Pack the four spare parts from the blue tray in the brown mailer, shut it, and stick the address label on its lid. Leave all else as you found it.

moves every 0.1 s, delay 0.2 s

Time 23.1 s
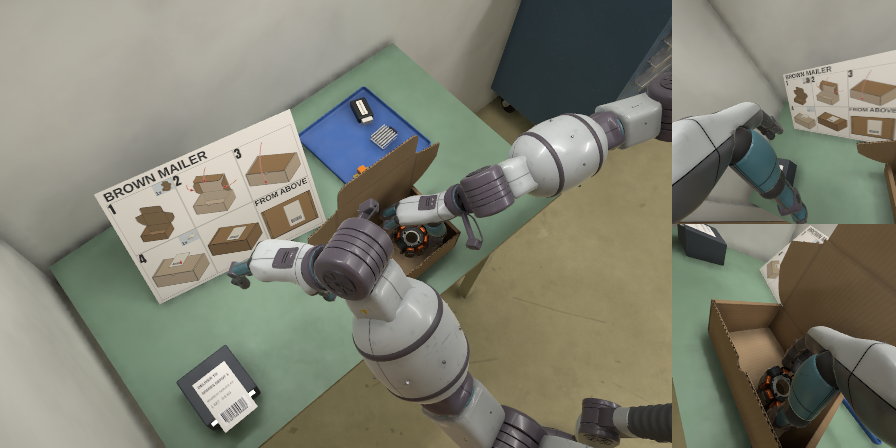C563 R541802391500600500404500527078t523509653i530607654m506605654e671744435 L477736337501600500597499475119t521513652i530370654m506370654e565757273

R518465510500496500500m500508500e518467516
R532476519500493500500i500502500
R543485525499490499500
R548490528499489499500
R548490528499489500500
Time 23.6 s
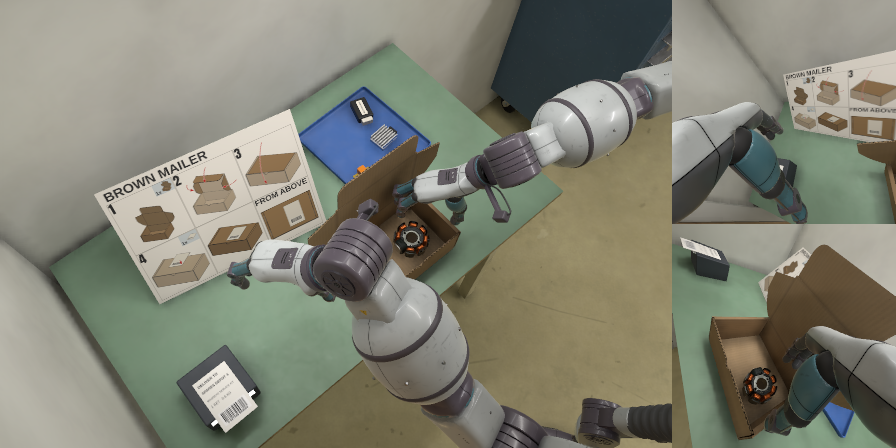C563 R556785399500600501401500515095t522501653i530615654m505615654e684724443 L478736337501600500597499475119t521513652i530370654m506370654e565757273

R546491529499490500500
R543491530499490499500
R536493536499489499500
R526496542499489499500
R514498548499489500500
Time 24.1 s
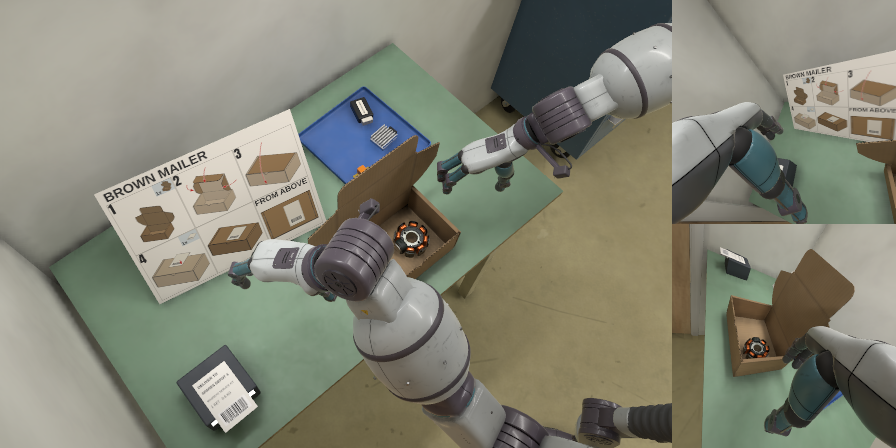C563 R577781413500600501400500497095t522500653i530615654m505615654e705685446 L478736337501600500597499475119t521513652i530370654m506370654e565757273

R504500551500490500500
R492502550500491500500
R482504546500492499500
R472506541500494499500
R464508536500495500500
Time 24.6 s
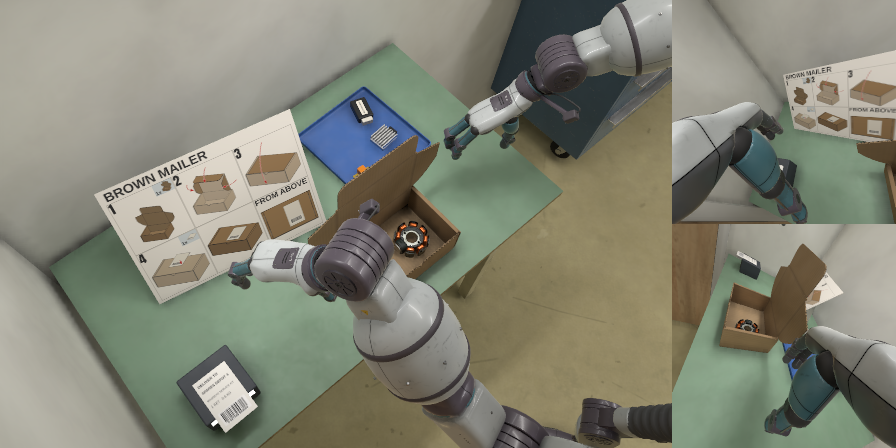C563 R577781438500600500402500479095t522500653i530615654m505615654e706682445 L478736337501600500597499475119t521513652i530370654m506370654e565757273

R458509532500496500500
R455509531501497500500e462562498
R454509531502498500500
R454508531502498500500
R454510530501498500500
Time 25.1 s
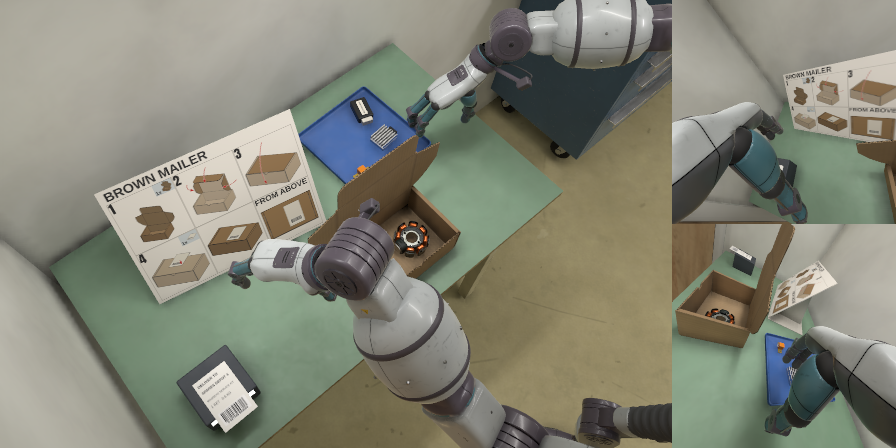C563 R555785456500600499404500472095t522500653i530615654m505616654e689714446 L478736337500600500597499475119t521513652i530370654m506370654e565757273

R453509530502497500500
R453509531502497500500
R454508531502498500500
R456508529502498500500
R459508527503498499500
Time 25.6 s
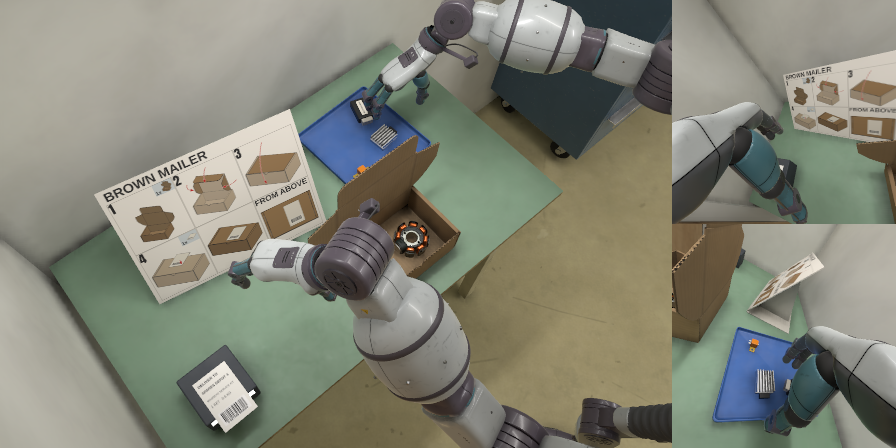C563 R531790472500600498406499466095t522500653i530615654m505616654e655731438 L478736337501600500597499475119t521513652i530370654m506370654e565757273

R468506521503498499500
R478504515
R490501509
R497500504
hold
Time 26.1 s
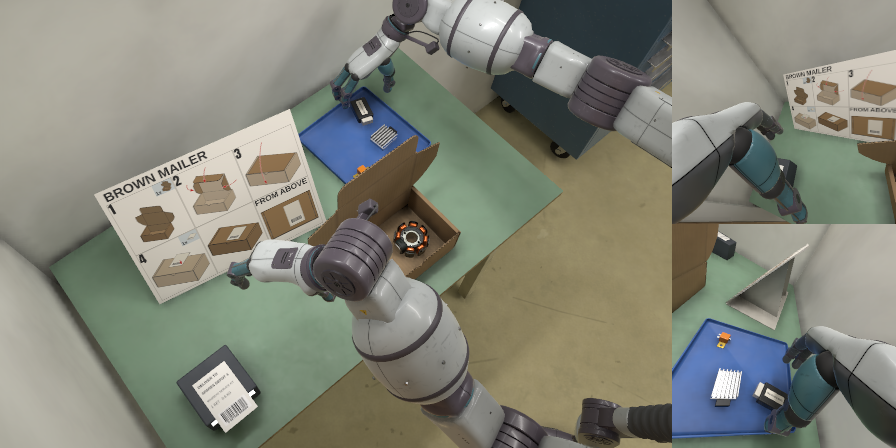C563 R516793482500600499407500463095t522500653i530615654m505616654e627728429 L477736337501600500597499475119t521513652i530370654m506370654e565757273

hold
R500500501500500500500
hold
R499502500t500502500i499496500m500497500
R500507501500501500500t500506500i499493500m500494500
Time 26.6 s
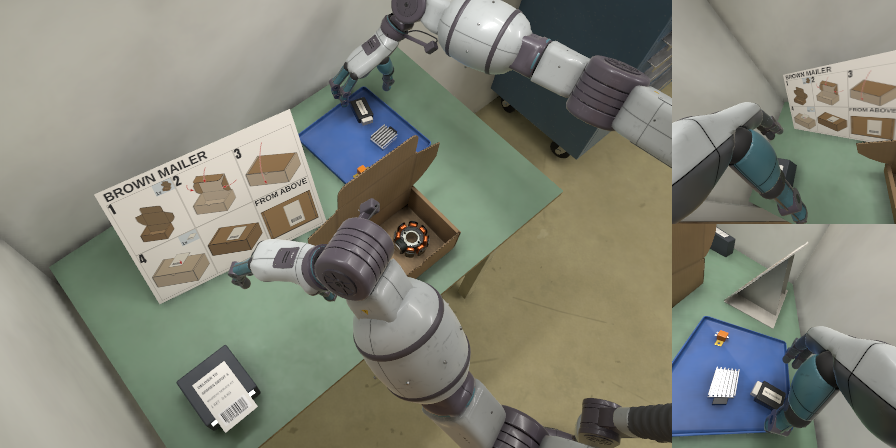C563 R516793482500600500407500463095t522500653i530615654m505615654e627727429 L477736337501600500597499475119t521513652i530370654m506370654e565757273

R500514502t500509500i500490500m500491500
R499523504500502500500t500510500i500494500m500495500
R498529504t500504500i500495500m500495500
R499529502501501500500t500503500m500496500
R499525501t500503500i500496500m500498500
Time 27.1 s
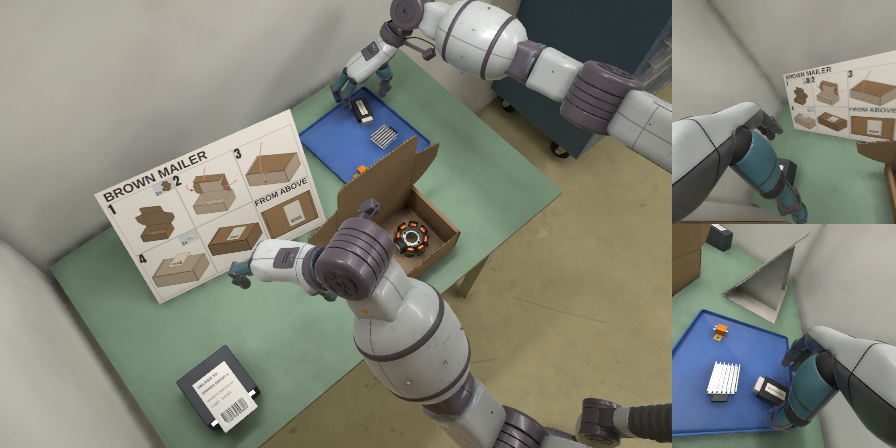C563 R516802483500600499406500465075t522511653i530605654m506607654e622729425 L478736337501600500597499475119t521513652i530370654m506370654e565757273

R500519500t500499500i500499500
R500511500t500499500m500499500
R500505501t500501500i500501500
hold
R500500500
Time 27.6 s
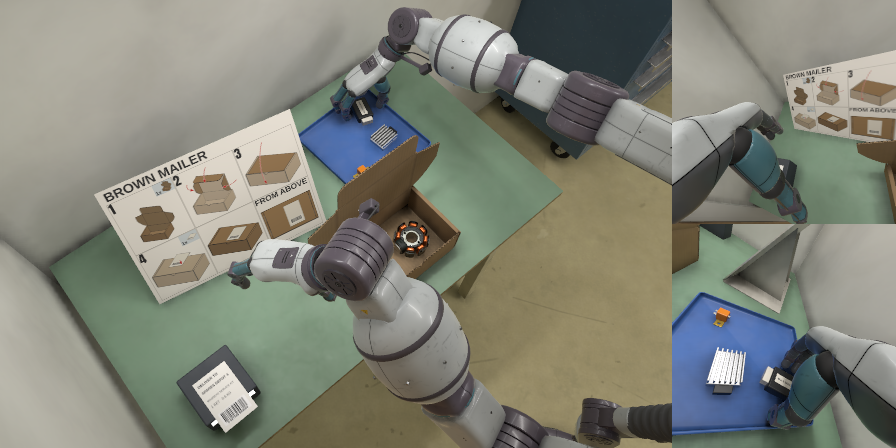C563 R515811484500600500406500466072t522511653i530603654m506604654e616729422 L478736337501600500597499475119t521513652i530370654m506370654e565757273

hold
hold
R500500501500501500500t500502500i500497500m500497500
R500500500t500506500i500493500m500494500
Rt500509500i500491500m500491500
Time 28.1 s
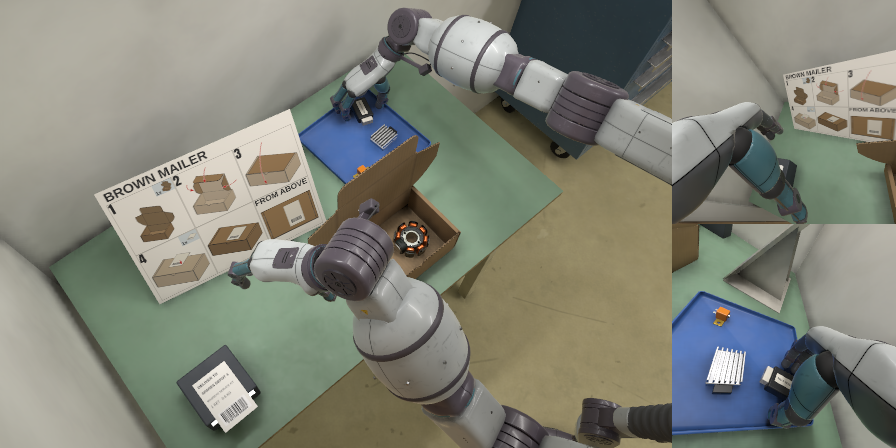C563 R515811484500600500406500466069t522513653i530602654m506603654e617730422 L478736337501600500597499475119t521513652i530370654m506370654e565757273

Rt499511500i500490500m500490500
Rt499510500i500489500m500489500
Rt500510500i500489500m500489500
R500500500t500510500i500494500m500489500
R500499500t500499500i500499500m500499500
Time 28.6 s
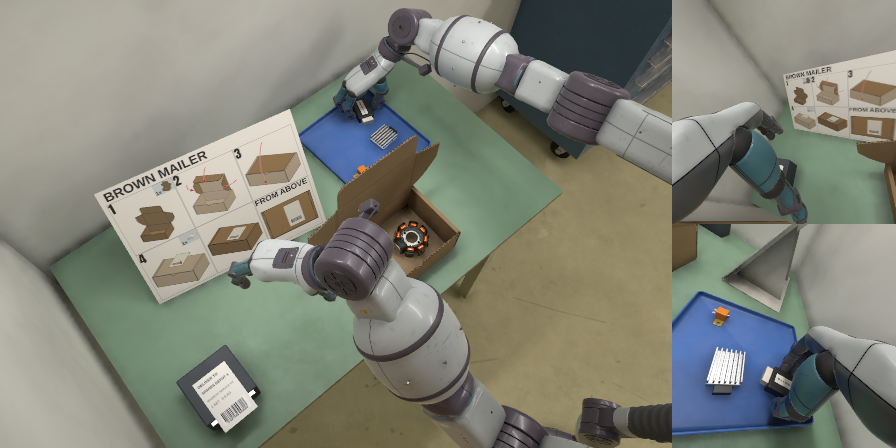C563 R515811484500600500406500466039t521527654i530586655m506587655e618730422 L478736337501600500597499475119t521513652i530370654m506370654e565757273

R500493500500499500500t501512497i500493498m500497498
R500485500t502526492i500484495m501493496
R502474499500500500500t503535489i500479493m501489496e524499516
R505467495499501500500
R512467488499502500500t503534489i499477493m500487496
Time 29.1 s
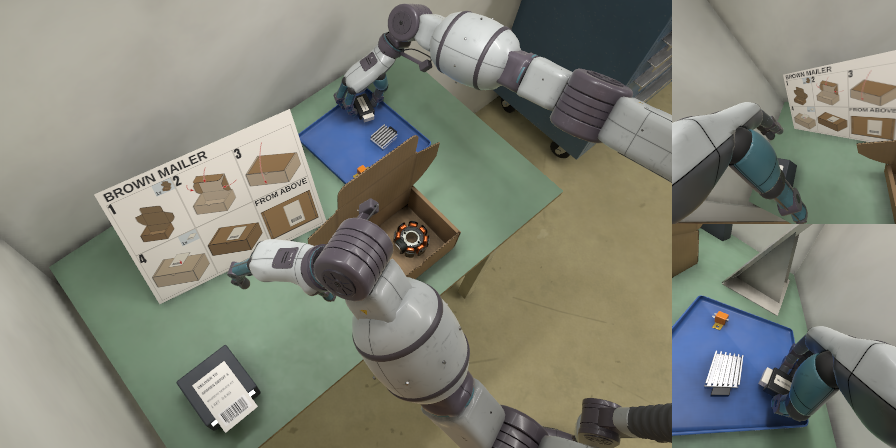C563 R516803483501600501406501466036t521529653i530585654m506586654e622730426 L477736337501600500597499475119t521513652i530370654m506370654e565757273

R517470481499503501500
R522472476499503501500
R525469471499504500500
R527466469499504500500
R527466468499504501500e551481518
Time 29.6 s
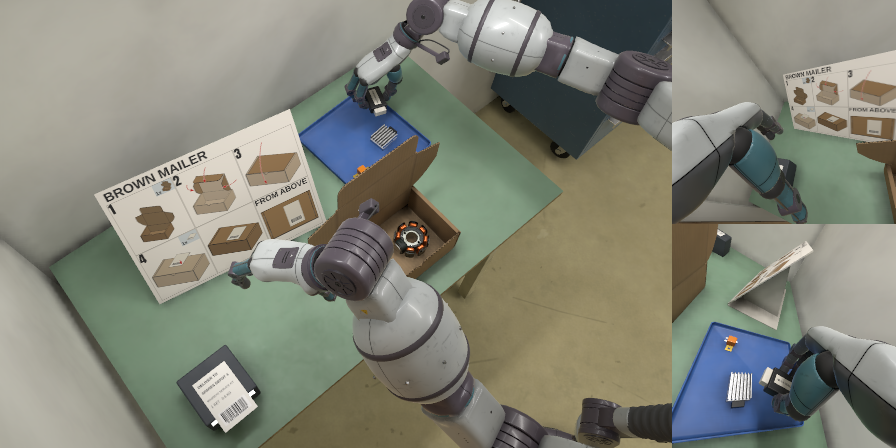C563 R525788473501600501404501471036t521529653i529585654m506586654e650730437 L478736337501600500597499475119t521513652i530370654m506370654e565757273

R528466468498504500500
R528466468498504500500
R527467468498504500500
R527467468498504500500
R527466469498504500500
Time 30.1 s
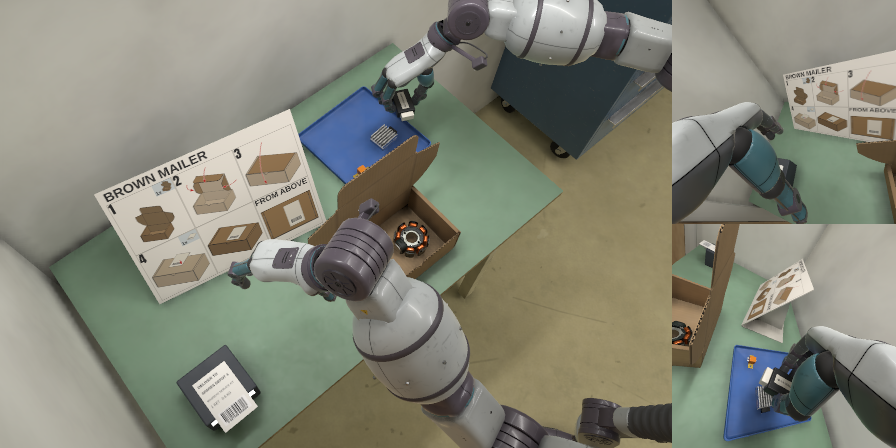C563 R541768454500600501402500479036t521529653i529585654m506586654e675719445 L478736337501600500597499475119t521513652i530370654m506370654e565757273

R527466469499504500500
R528467469499504500500
R527466468499505500500
R525469467499505500500
R521475464499505500500
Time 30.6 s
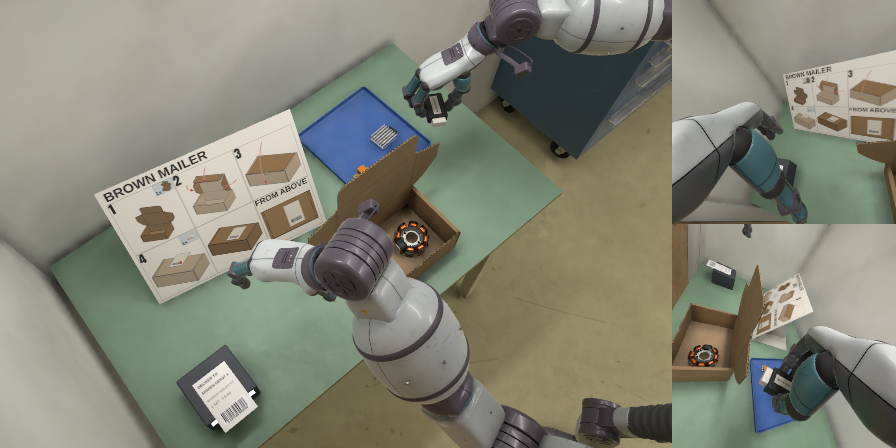C563 R555751437500600501401500488036t521529653i529585654m506586654e693701447 L478736337501600500597499475119t521513652i530370654m506370654e565757273

R516483461498506499500
R510491458498507499500
R505499454499508500500
R500505451500509500500
R496510450499509500500
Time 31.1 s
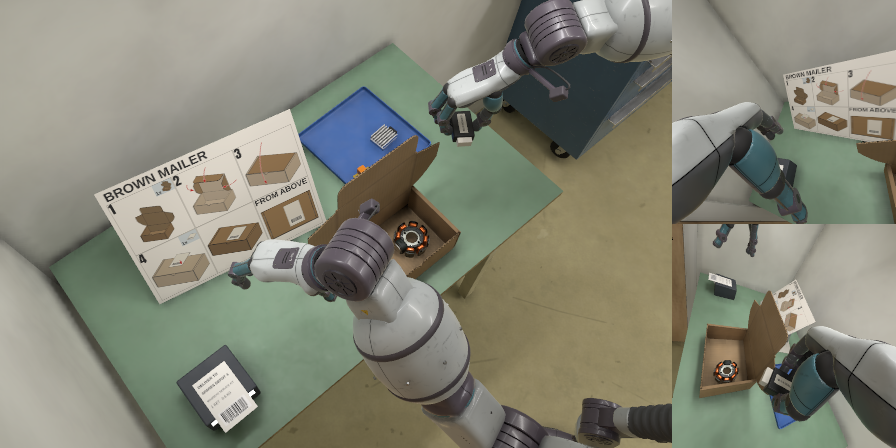C563 R562745418500600500400500499036t521529653i529585654m506586654e699693447 L478736337501600500597499475119t521513652i530370654m506370654e565757273

R493513452499509500500e472532500
R488517457500508499500e464538498
R482520462500508499500
R476525468500508500500
R470530475500508500500
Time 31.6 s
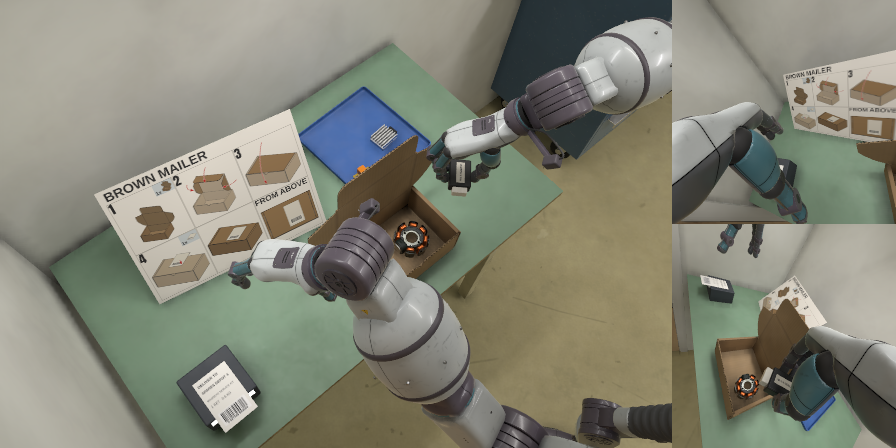C563 R557752394500600500401500516036t521529653i529585654m506586654e683712446 L478736337500600500597499475119t521514652i530370654m506370654e565757273

R466533480500508500500
R464534481501508500500
R463534482501508500500
R463534482501508500500
R464534483501507500500
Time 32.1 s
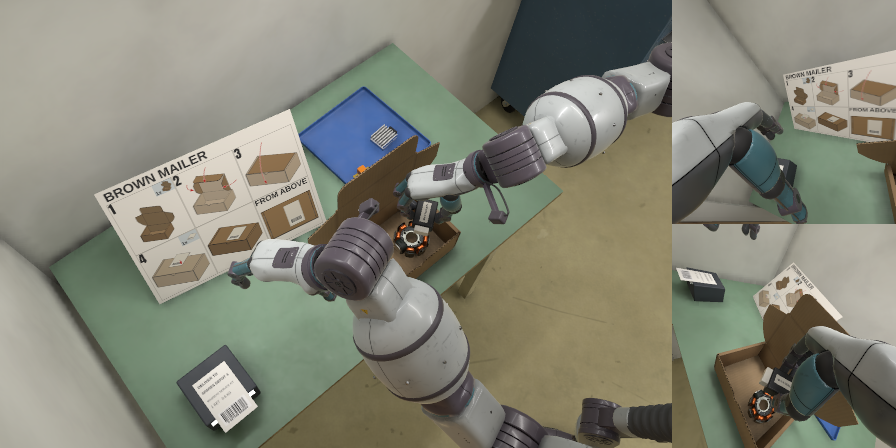C563 R539769382501600499405501531036t521529653i529585654m506586654e659735437 L478736337501600500597499475119t521513652i530370654m506370654e565757273

R465533484501507501500e466526477
R471527487501506501500
R480519491501504501500
R489510496
R497505499500501500500
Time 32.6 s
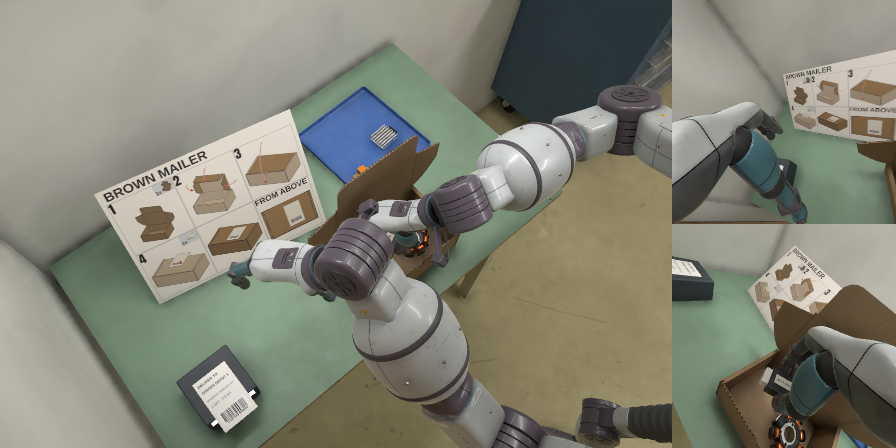C563 R522784374500600500409501542036t521529653i529585654m506586654e643748426 L477736337501600500597499475119t521513652i530370654m506370654e565757273

Rt502534489
hold
hold
R500505500
R500512500
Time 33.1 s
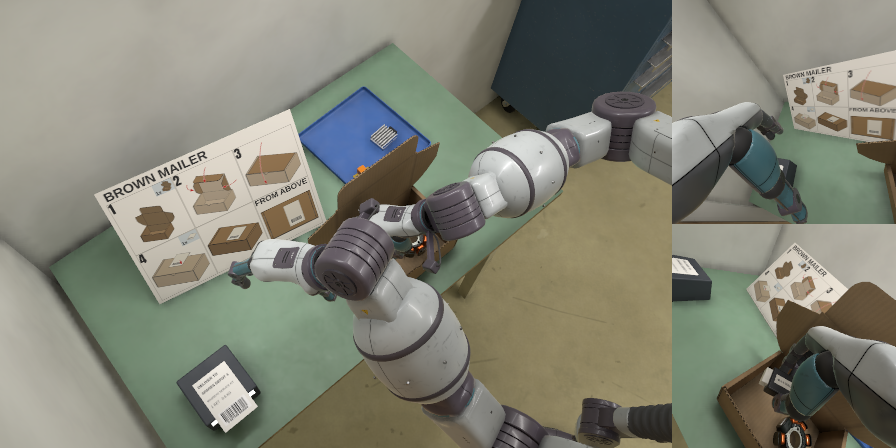C563 R522785374500600500410501543036t521529653i529585654m506586654e642749425 L478736337501600500597499475119t521513652i530370654m506370654e565757273

R500522500
R500530500
R500536500
R500536500e507510495
R501533500e506508496
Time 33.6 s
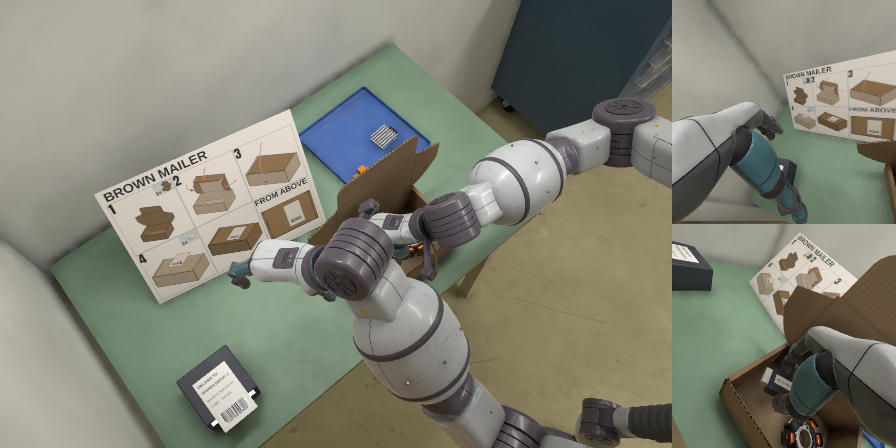C563 R522798374501600500410501543036t521529653i529585654m506586654e645754423 L478736337501600500597499475119t521513652i530370654m506370654e565757273

R501527500e505508496
R501520500e503507497
R500511500
R499504500
hold
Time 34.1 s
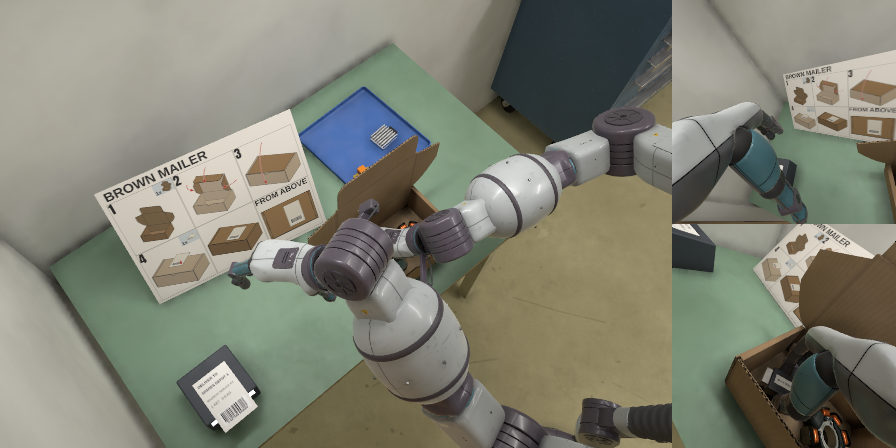C563 R522811374500600500410501543036t521529653i529585654m506586654e646757421 L477736337501600500597499475119t521513652i530370654m506370654e565757273

hold
hold
R500501500500501500500t501517496i500488497m500493498
Rt500499500i500499500m500499500
Ri500501500m500501500
R501499500
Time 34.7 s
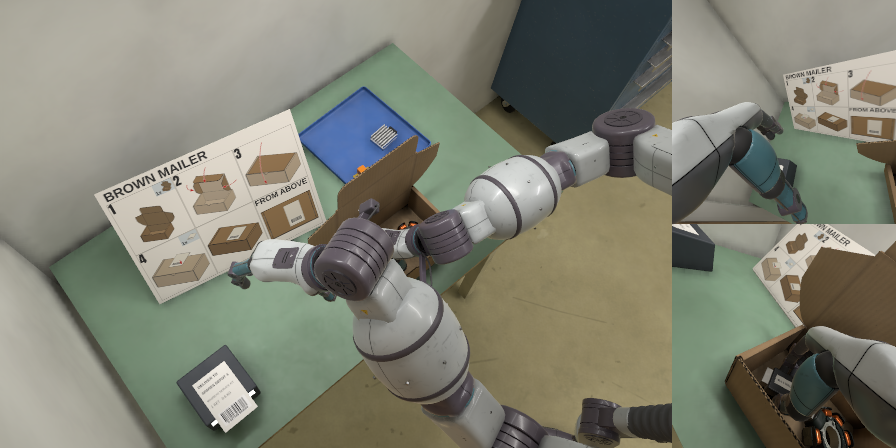C563 R522811374500600500410500544039t521527653i529585654m505586654e646758421 L478736337501600500597499475119t521513652i530370654m506370654e565757273

R501493500500499500500t500501500i500501500m500501500
R500485501t500500499i500501500m500501500
R499470501t500496500i500505500m500505500
R500459500t500492500i500510500m500509500
R503455501500501500500t501490500i500511500m500510500e494483509
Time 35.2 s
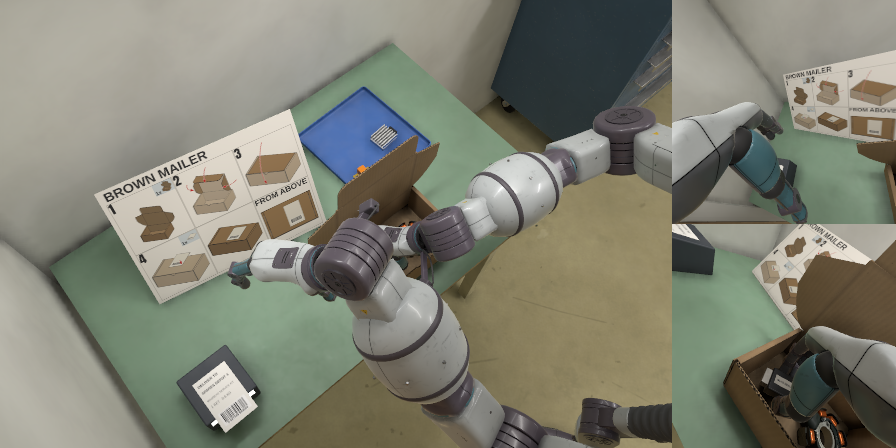C563 R522802374500600500410500543046t521524653i529590654m505591655e646756422 L477736337501600500597499475119t521513652i530370654m506370654e565757273

R510461503t501490500i500511500m500510500
R523472512500503499500t500491500i500509500m500509500
R537485520500504499500
R545491524500505500500t500497500
R547492525500506500500
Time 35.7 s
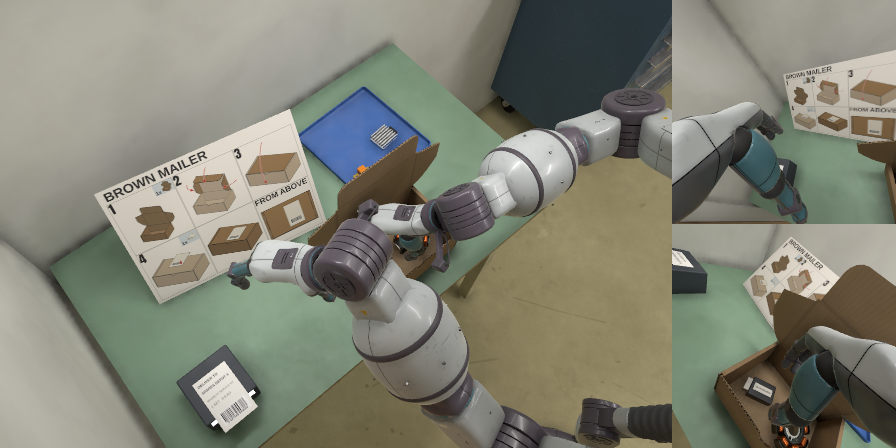C563 R534787380500600500412500547073t521511653i529605655m505605655e652747429 L477736337501600500597499475119t521513652i530370654m506370654e565757273

R547493524500506499500e544472521
R547494524500505499500e545467521
R546494524500505499500e546463519
R547494524499506499500
R545492525500506499500
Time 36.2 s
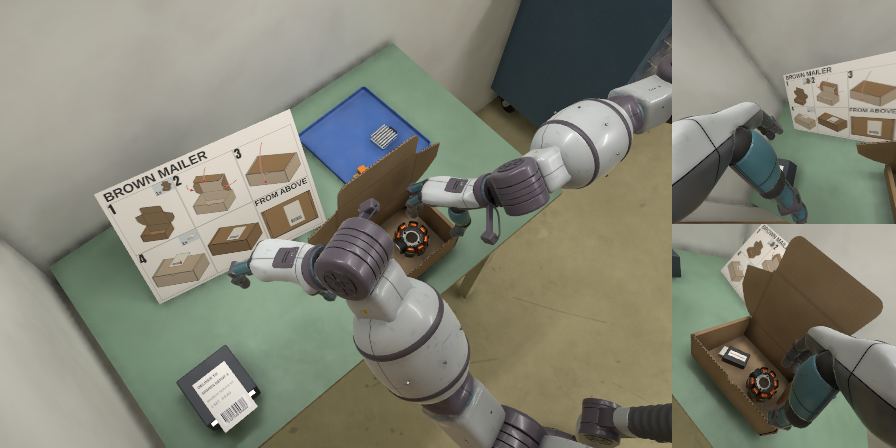C563 R559783393500600500417499556074t521511653i529605655m505605655e676732440 L477736337501600500597499475119t521513652i530370654m506370654e565757273

R544494526500505499500
R536496529500504499500
R526496533500504500500
R515500538499504499500
R505503543499503499500
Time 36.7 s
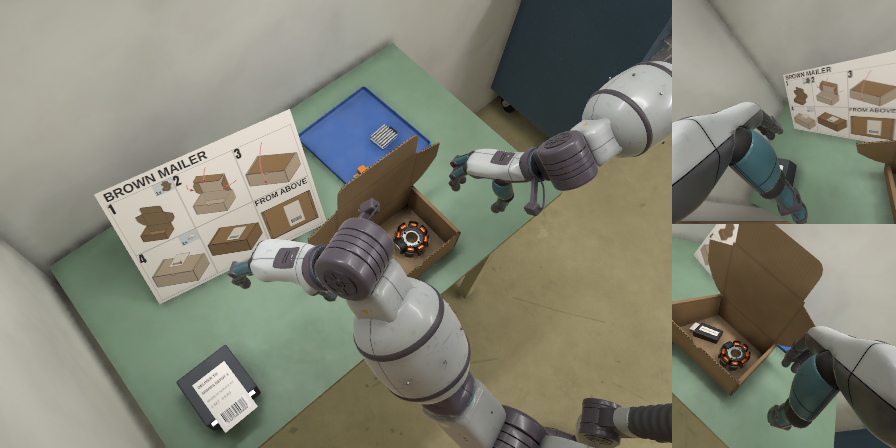C563 R577780407500600501422499563074t521511653i529605655m505605655e698705446 L478736337501600500597499475119t521513652i530370654m506370654e565757273

R494505547500502500500
R488507549500502500500
R486507551500502500500
R485507551500502501500
R484506549500502501500
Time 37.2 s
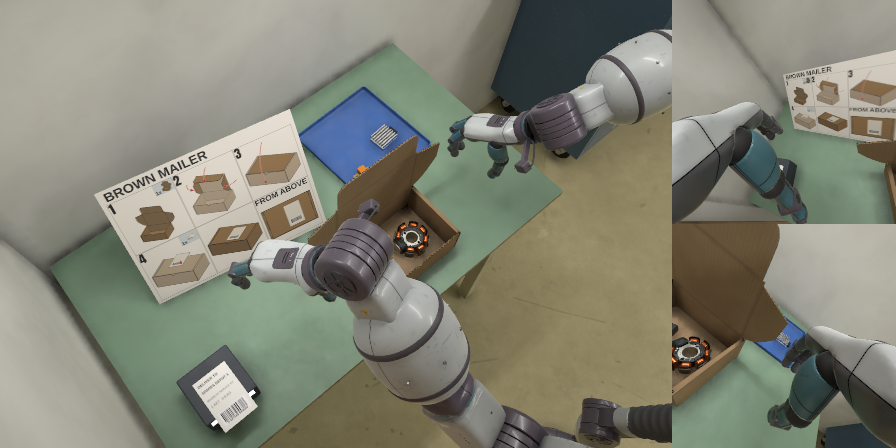C563 R574783431501600500425501566074t521511653i529605655m505605655e701696446 L477736337501600500597499475119t521513652i530370654m506370654e565757273

R483507547501502501500
R478507542
R472508535501502500500
R464508526e472540497
R457508517e465542495
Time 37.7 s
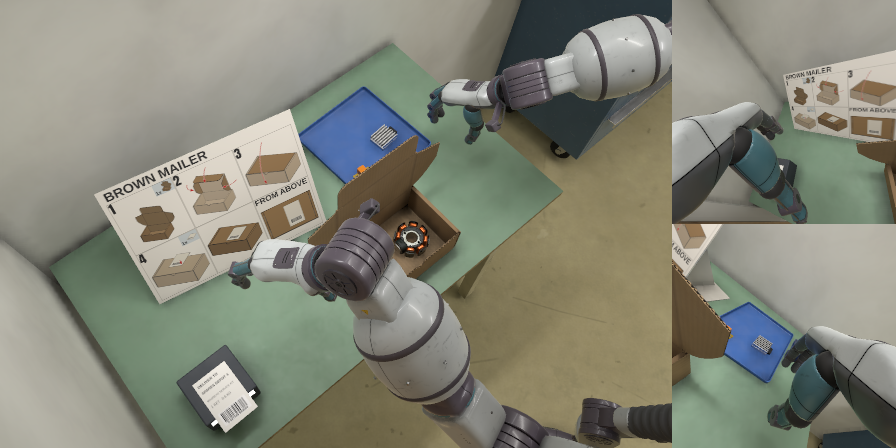C563 R562788457501600499427501569074t521511653i529605655m505605655e696707446 L478736337501600500597499475119t521513652i530370654m506370654e565757273

R452508510501501501500
R449509506
R449508505
R453507504
R464505502
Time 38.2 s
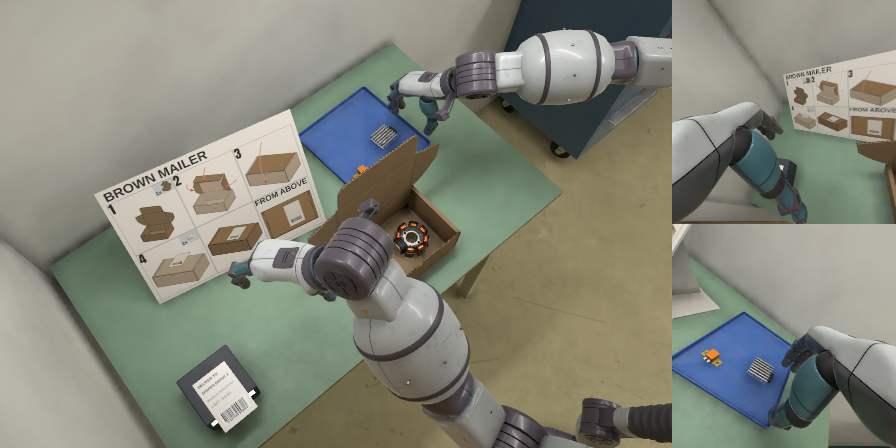C563 R539792462501600499428501569074t521511653i529605655m505605655e674728442 L478736337501600500597499475119t521513652i530370654m506370654e565757273

R477503500
R489501500501501500500
hold
hold
R501501499501500501500
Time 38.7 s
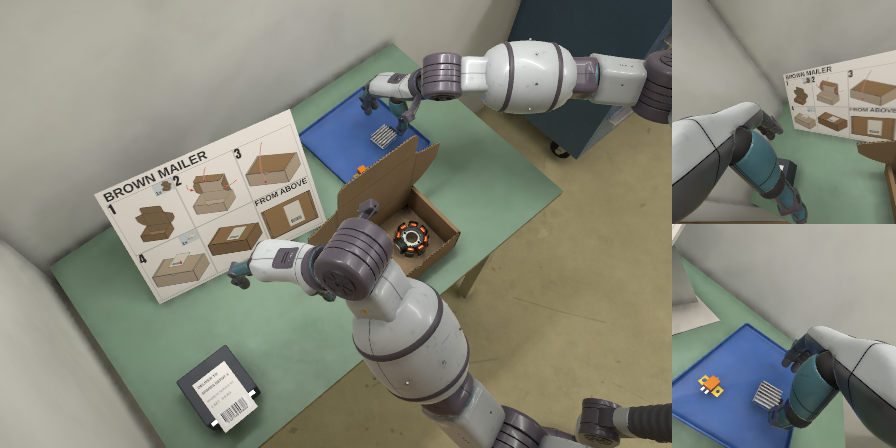C563 R528793463501600499428501570074t521511653i529605655m505605655e662735438 L478736337501600500597499475119t521513652i530370654m506370654e565757273

hold
R500500500
hold
hold
R499505499
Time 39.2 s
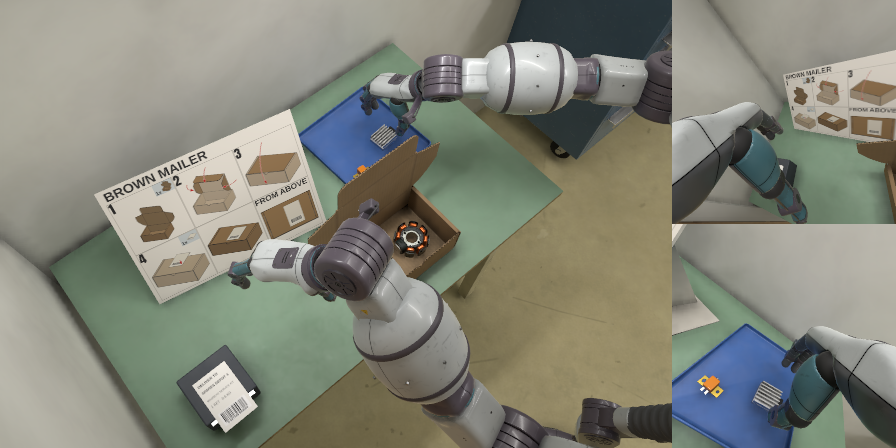C563 R528793462500600500428500570074t521511653i529605655m505605655e663735438 L478736337501600500597499475119t521513652i530370654m506370654e565757273

R499511499500501500500
R499521498500502500500e497506497
R499528498500502500500e497508496
R499530498500502500500
R500526499
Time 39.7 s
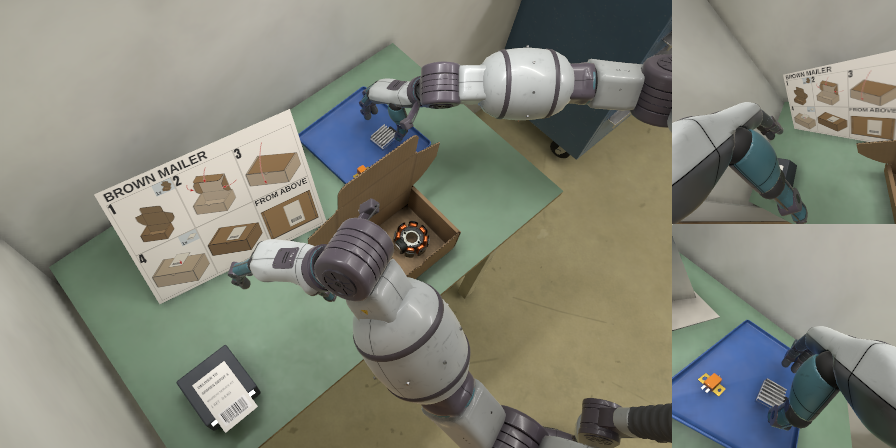C563 R528801462500600500430500571074t521511653i529605655m505605655e662737437 L478736337501600500597499475119t521513652i530370654m506370654e565757273

R501520500
R500514500
R500507500
R500503500
hold
